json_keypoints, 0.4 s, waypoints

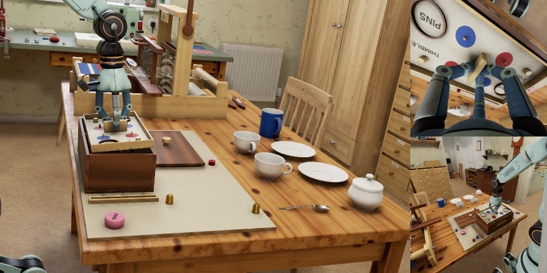R 321 -55 138, 9 -8 -99, 17 98 -6, 6, tips 0 -16 146, 5 6 142, -6 6 143. Base. Camera -51 -1200 524, 47 83 -31, 88 -45 12
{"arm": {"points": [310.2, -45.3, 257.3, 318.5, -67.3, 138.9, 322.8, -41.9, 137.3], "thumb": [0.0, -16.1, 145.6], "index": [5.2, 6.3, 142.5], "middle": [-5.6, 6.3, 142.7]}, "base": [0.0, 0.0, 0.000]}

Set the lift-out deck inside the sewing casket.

{"arm": {"points": [306.8, -49.1, 253.7, 315.5, -65.0, 134.7, 318.8, -45.3, 133.9], "thumb": [0.0, 2.0, 135.6], "index": [-8.9, -5.6, 131.4], "middle": [9.4, -5.7, 130.6]}, "base": [-0.1, 0.0, 0.000]}
